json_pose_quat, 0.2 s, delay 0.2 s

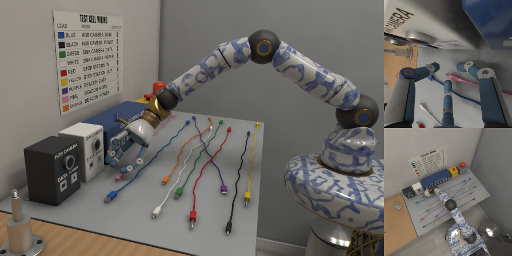R 713 239 44, 36 65 -67, -33 -59 -74, 40, tips 0 -28 147, 24 14 147, -25 14 147. Base. Camera 317 962 433, 23 -92 -32, -96 -26 7
{"arm": {"position": [0.713, 0.239, 0.044], "rotation": [0.393, -0.885, 0.230, -0.100], "gripper": 0.040, "thumb": [0.000, -0.028, 0.147], "index": [0.024, 0.014, 0.147], "middle": [-0.025, 0.014, 0.147]}, "base": [0.000, 0.000, 0.000]}

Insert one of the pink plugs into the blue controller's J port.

{"arm": {"position": [0.707, 0.242, 0.036], "rotation": [0.397, -0.890, 0.207, -0.090], "gripper": 0.032, "thumb": [0.000, -0.023, 0.147], "index": [0.019, 0.011, 0.147], "middle": [-0.021, 0.011, 0.147]}}
